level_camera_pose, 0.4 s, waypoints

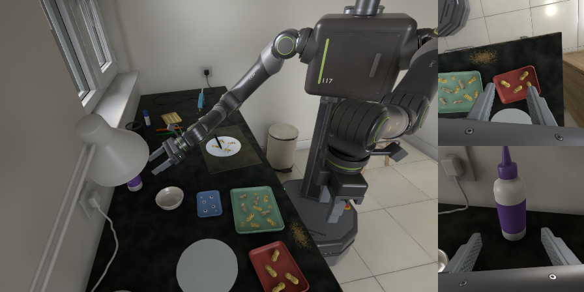R -284 550 682, -83 39 -40, -44 1 90, 82. L 215 397 325, 0 100 0, -9 0 -100, 44. Camera 632, -3 57 82, 100 5 0
R429638421417539460456501590082 L554599331500600500491500400044

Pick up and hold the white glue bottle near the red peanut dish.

R412639413417539460456501590077
